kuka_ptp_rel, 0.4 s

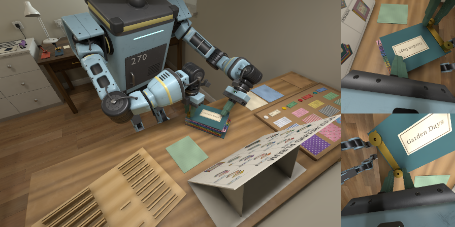R joints 86 15 -74 99 68 -103 167, 436 -18 73, 0 -1 -100, 100 2 0, 24. L joints 67 25 -39 79 -96 85 -75, 548 99 68, -5 -69 -72, -96 25 -16, 0. Torso joints 456. Base. Camera 803 -449 600, -55 47 -69, 67 74 -3

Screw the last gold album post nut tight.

R: PTP_REL {A1 0.93, A2 0.02, A3 -1.10, A4 -0.36, A5 0.88, A6 0.67, A7 -10.45}
R: GRIP(38.8)
L: PTP_REL {A1 -0.01, A2 -0.01, A3 0.00, A4 -0.06, A5 0.01, A6 0.00, A7 -0.05}
